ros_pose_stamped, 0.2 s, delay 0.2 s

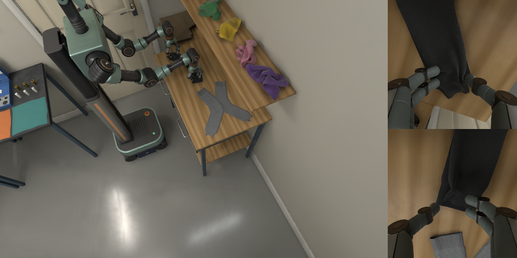R 608 -123 847, 3 5 -100, 98 18 4, 41, tips 0 -30 145, 12 29 147, -12 29 147. L 539 166 847, 1 -5 -100, -93 -36 1, 41, tips 0 30 146, 12 -29 146, -12 -29 146. Base. Camera 279 -1138 2148, 11 43 -90, 93 -37 -6
right_pose: {position: {x: 0.6076, y: -0.1233, z: 0.8467}, orientation: {x: -0.638, y: -0.769, z: -0.030, w: 0.003}}
right_gripper: {position: 0.0413}
right_thumb: {thumb_x: 0.0000, thumb_y: -0.0295, thumb_z: 0.1450}
right_index: {index_x: 0.0115, index_y: 0.0289, index_z: 0.1465}
right_middle: {middle_x: -0.0115, middle_y: 0.0290, middle_z: 0.1468}
left_pose: {position: {x: 0.5389, y: 0.1660, z: 0.8469}, orientation: {x: 0.825, y: -0.564, z: 0.021, w: 0.018}}
left_gripper: {position: 0.0414}
left_thumb: {thumb_x: 0.0000, thumb_y: 0.0299, thumb_z: 0.1456}
left_index: {index_x: 0.0115, index_y: -0.0286, index_z: 0.1462}
left_middle: {middle_x: -0.0115, middle_y: -0.0287, middle_z: 0.1465}
base: {forward: 0.0000, left: 0.0000, turn_left: 0.000}

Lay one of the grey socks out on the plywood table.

right_pose: {position: {x: 0.6057, y: -0.1345, z: 0.8456}, orientation: {x: -0.584, y: -0.812, z: -0.021, w: 0.005}}
right_thumb: {thumb_x: 0.0000, thumb_y: -0.0294, thumb_z: 0.1450}
right_index: {index_x: 0.0115, index_y: 0.0290, index_z: 0.1464}
right_middle: {middle_x: -0.0115, middle_y: 0.0293, middle_z: 0.1464}
left_pose: {position: {x: 0.5573, y: 0.1632, z: 0.8470}, orientation: {x: 0.749, y: -0.662, z: 0.021, w: 0.012}}
left_thumb: {thumb_x: 0.0000, thumb_y: 0.0298, thumb_z: 0.1456}
left_index: {index_x: 0.0115, index_y: -0.0284, index_z: 0.1461}
base: {forward: 0.0001, left: 0.0000, turn_left: 0.000}
